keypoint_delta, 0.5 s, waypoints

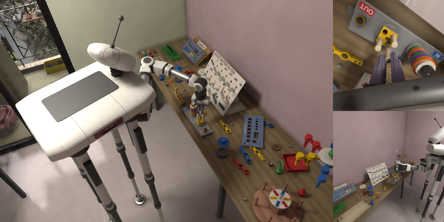R 113 1201 1197, 1 100 1, -92 0 39, 11. Base. Camera 1334, -7 70 71, 100 10 0

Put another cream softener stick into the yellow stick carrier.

R499523500492499504510499497
